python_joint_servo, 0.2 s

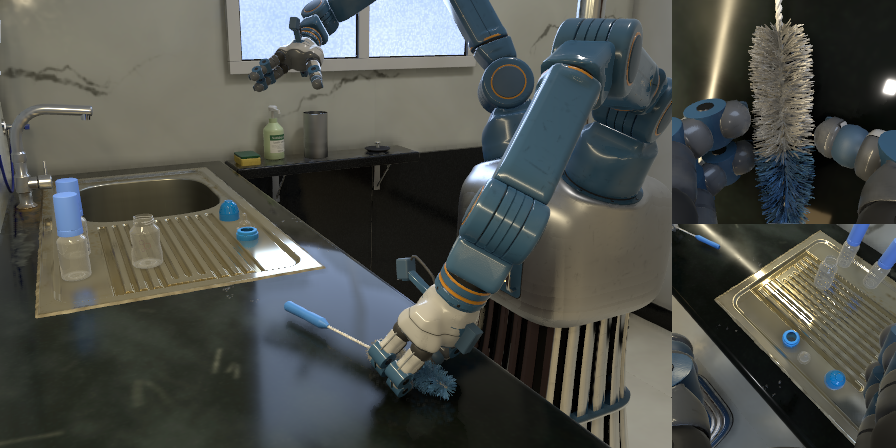R joints 31 10 2 103 46 51 -16, 499 -314 309, 59 55 -59, 69 -72 1, 115, tips 0 -72 116, 15 70 117, -15 70 117. L joints 21 60 -18 58 30 54 -30, 604 383 21, 25 -35 -90, -94 -31 -14, 37, tips 0 30 107, 16 -29 109, -15 -29 110. Torso joints 192. Camera 950 920 402, -40 -87 -30, -91 42 0
right.servo_j([0.541, 0.179, 0.030, 1.804, 0.810, 0.893, -0.279])
right.gripper.move(0.115)
right.move_thumb(0.000, -0.072, 0.116)
right.move_index(0.015, 0.070, 0.117)
right.move_middle(-0.015, 0.070, 0.117)
left.servo_j([0.362, 1.053, -0.320, 1.005, 0.515, 0.943, -0.530])
left.gripper.move(0.037)
left.move_thumb(0.000, 0.030, 0.107)
left.move_index(0.016, -0.029, 0.109)
left.move_middle(-0.015, -0.029, 0.110)
torso.move(0.192)

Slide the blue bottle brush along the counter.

left.gripper.move(0.050)
left.move_thumb(0.000, 0.037, 0.108)
left.move_index(0.016, -0.035, 0.110)
left.move_middle(-0.015, -0.036, 0.110)
